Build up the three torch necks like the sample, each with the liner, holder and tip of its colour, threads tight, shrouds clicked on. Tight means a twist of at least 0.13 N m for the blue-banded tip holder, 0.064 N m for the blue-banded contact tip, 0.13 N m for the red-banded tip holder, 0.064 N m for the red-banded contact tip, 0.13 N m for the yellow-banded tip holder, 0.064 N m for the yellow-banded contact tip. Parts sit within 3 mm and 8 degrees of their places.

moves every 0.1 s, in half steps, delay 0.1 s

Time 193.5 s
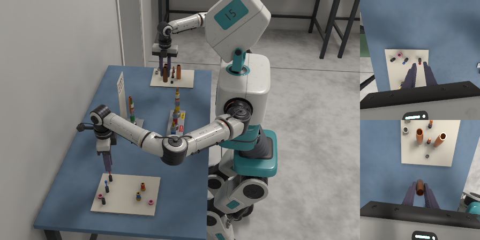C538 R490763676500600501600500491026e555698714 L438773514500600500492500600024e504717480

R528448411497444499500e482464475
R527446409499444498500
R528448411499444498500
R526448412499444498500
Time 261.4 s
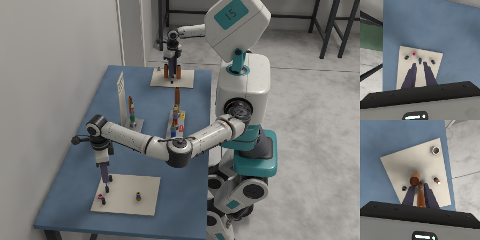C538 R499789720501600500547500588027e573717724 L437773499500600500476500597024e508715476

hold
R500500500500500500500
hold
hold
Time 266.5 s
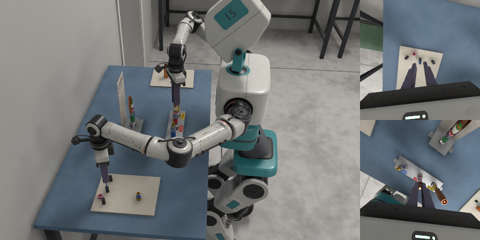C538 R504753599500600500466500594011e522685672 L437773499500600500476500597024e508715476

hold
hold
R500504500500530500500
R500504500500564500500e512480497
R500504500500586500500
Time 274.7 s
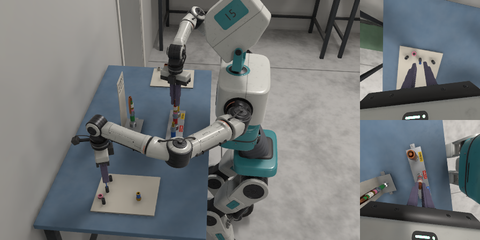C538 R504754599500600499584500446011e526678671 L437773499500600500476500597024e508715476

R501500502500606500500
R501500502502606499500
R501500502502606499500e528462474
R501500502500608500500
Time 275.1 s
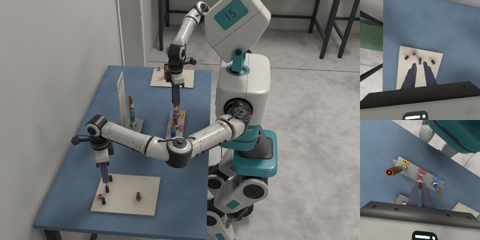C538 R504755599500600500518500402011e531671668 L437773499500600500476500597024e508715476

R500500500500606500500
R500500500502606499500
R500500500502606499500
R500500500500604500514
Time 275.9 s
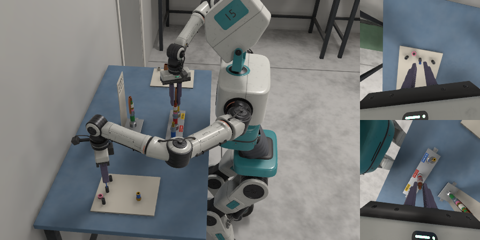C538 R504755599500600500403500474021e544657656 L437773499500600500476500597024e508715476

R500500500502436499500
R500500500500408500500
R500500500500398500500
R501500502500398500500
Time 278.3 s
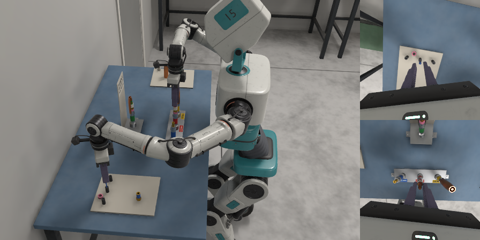C538 R504754599500600500510500600021e518695673 L437773499500600500476500597024e508715476

R500502500500396500500
R500500500500400500479
R500500500500412500500
R500500500501428502500
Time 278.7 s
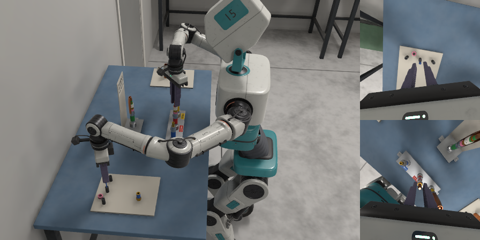C538 R504755599500600500436501577021e516701672 L437773499500600500476500597024e508715476

R500500500501456502500
hold
hold
hold
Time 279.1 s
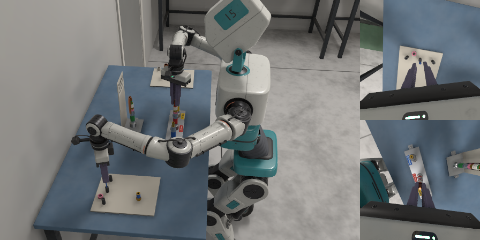C538 R504755599500600500414500550011e515703672 L437773499500600500476500597024e508715476

hold
hold
R500500500500532500500
R500500500500564500500e506482504
R500500500500584500500
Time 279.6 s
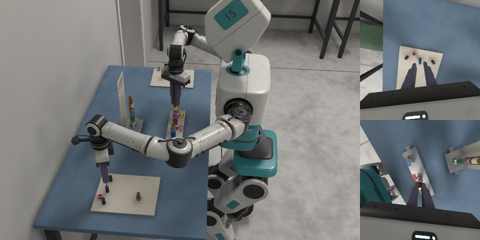C538 R504755599500600500424500564011e515703672 L437773499500600500476500597024e508715476

R500500500500594500500
R500500500500598500500
R500500500500600500500e512470501
R500500500500600500500
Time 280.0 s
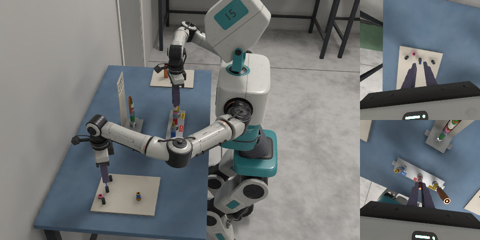C538 R504755599500600500485500599011e516698672 L437773499500600500476500597024e508715476

R500500500500600500500
R500500500500600500500
R500500500500600500500
R500500500500600500500e516470502
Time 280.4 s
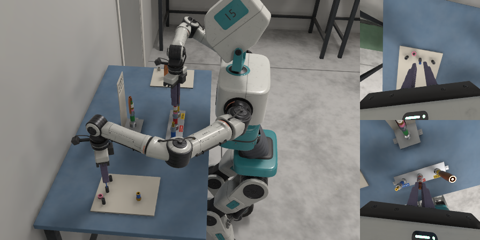C538 R504755599500600500558500581011e519692672 L437773499500600500476500597024e508715476

R500500500500602500500
R500500500500602500500
R500500500500600500500
R500500500500600500500e516468497
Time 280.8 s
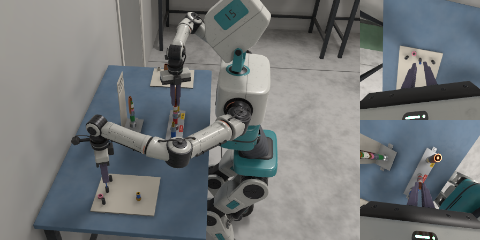C538 R504755599500600500598500517011e522686672 L437773499500600500476500597024e508715476

R500500500500600500500
R500500500500600500500
R500500500500600500500
R500500500501600502500e524466489
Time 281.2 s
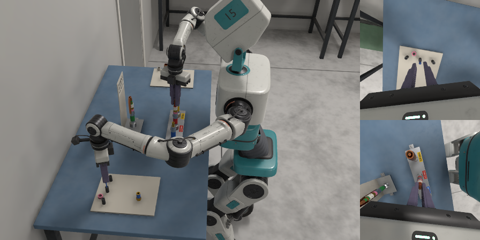C538 R504755599500600500583500444011e525679671 L437773499500600500476500597024e508715476

R500500500501600502500
R500500500500600500500
R500500500500600500500
R500500500500600500500e528464479
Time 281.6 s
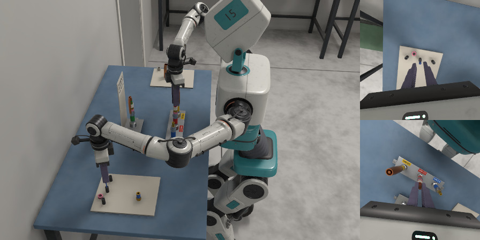C538 R504755599500600500520500402011e530673668 L437773499500600500476500597024e508715476

R500500500500600500500
R500500500500600500500
R500500500500600500500
R500500500502598499500
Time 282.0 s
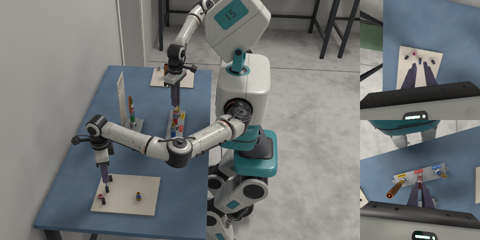C538 R504755599500600499446500416011e536665664 L437773499500600500476500597024e508715476

R500500500502596499514
R500500500500584500510
R500500500500564500500
R500500500500522500500
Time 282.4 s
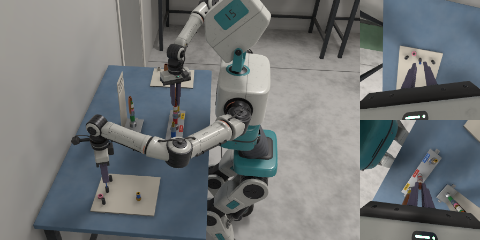C538 R504755599500600499405500468011e542660658 L437773499500600500476500597024e508715476

R498500501501478502500
R501500502500438500500e483512516
R500500500502410499500
R500500500500400500500
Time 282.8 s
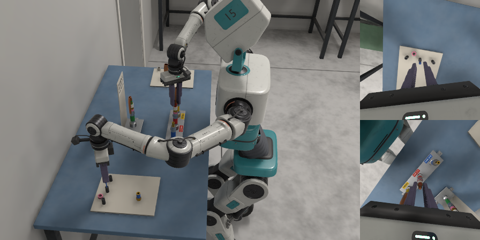C538 R504755599500600500416500445021e541660659 L437773499500600500476500597024e508715476

R500500500500398500500
R500500500500398500500
R500500500500398500500
R500502500500400500500
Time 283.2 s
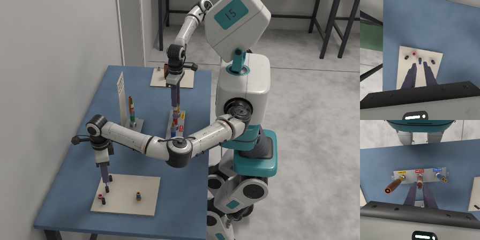C538 R504755599500600500480500402021e534667665 L437773499500600500476500597024e508715476

R500502500500400500500e479530516
R500500500500398500500
R500500500500398500500
R500500500500400500500
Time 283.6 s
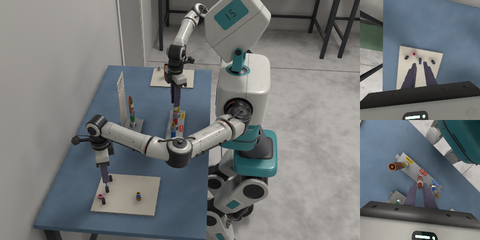C538 R504755599500600500555500416021e529674669 L437773499500600500476500597024e508715476

R500500500500398500500e483528510
R500500500500398500500
R500500500500400500500
R500502500500400500500
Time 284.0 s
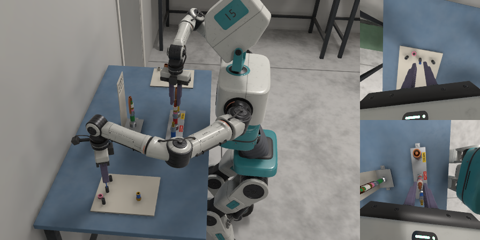C538 R504755599500600500598500479021e524681671 L437773499500600500476500597024e508715476

R500500500502398499500e486526504
R501500502502398499500
R500500500500398500500
R500500500500398500500
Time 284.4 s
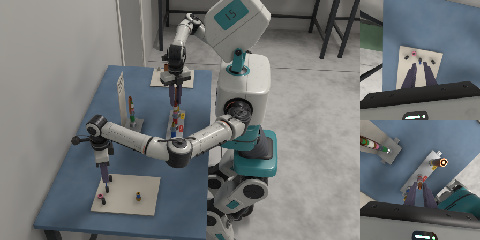C538 R504755599500600500584500554021e521688672 L437773499500600500476500597024e508715476

R500500500500398500500e488522499
R500502500502400499500
R500502500502400499500
R500500500500398500500
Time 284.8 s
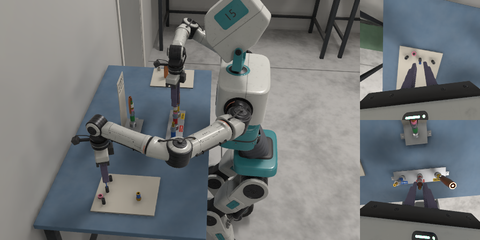C538 R504755599500600500522500597021e518694673 L437773499500600500476500597024e508715476

R500500500500398500500e493518499
R500500500500398500500
R500500500500400500479
R500500500500412500500
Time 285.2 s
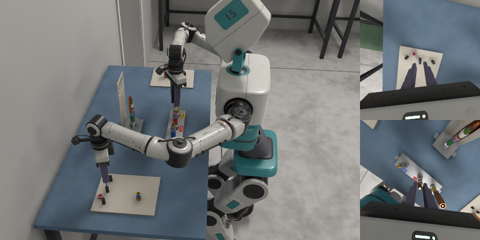C538 R504755599500600500447500585021e516699673 L437773499500600500476500597024e508715476

R500500500500428500500
R500500500500458500500
hold
R500500500501498502500
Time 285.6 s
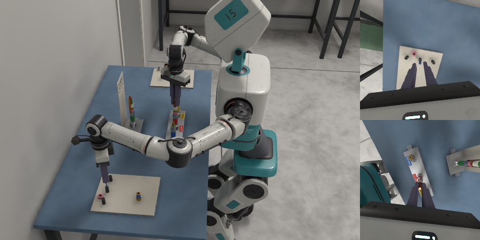C538 R504755599500600500416500554011e515703672 L437773499500600500476500597024e508715476

hold
hold
hold
R500500500500532500500
R500500500500564500500
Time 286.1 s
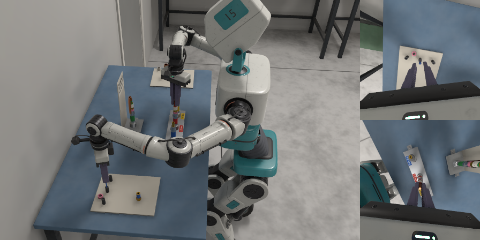C538 R504755599500600500416500554011e515703672 L437773499500600500476500597024e508715476

R500500500500586500500e508476503
R500500500500600500500
R500500500500606500500
R500500500500606500500
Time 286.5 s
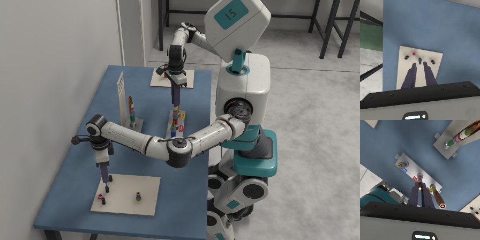C538 R504755599500600500463500593011e516699673 L437773499500600500476500597024e508715476

R500500500500606500500e512472501
R500500500500608500500
R500500500500608500500
R500500500500606500500e514472502
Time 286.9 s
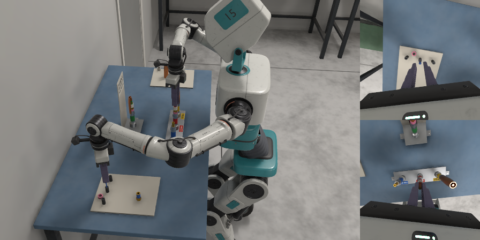C538 R504755599500600500543500590011e518693673 L437773499500600500476500597024e508715476

R500500500500606500500
R500500500500606500500
R500500500500606500500e516468497
R500500500500606500500
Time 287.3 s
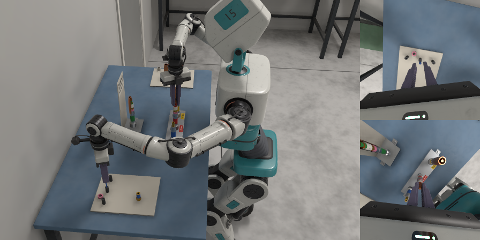C538 R504755599500600500595500531011e521687672 L437773499500600500476500597024e508715476

R501500502500606500500
R501500502500608500500e521466493
R501500502500608500500
R501500502500606500500
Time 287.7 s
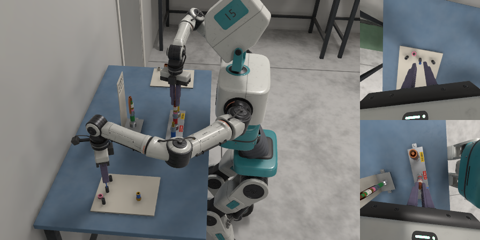C538 R504755599500600500587500451011e525680671 L437773499500600500476500597024e508715476

R500500500500606500500
R500500500500608500500e525462482
R498500501500608500500
R498500501501606502500
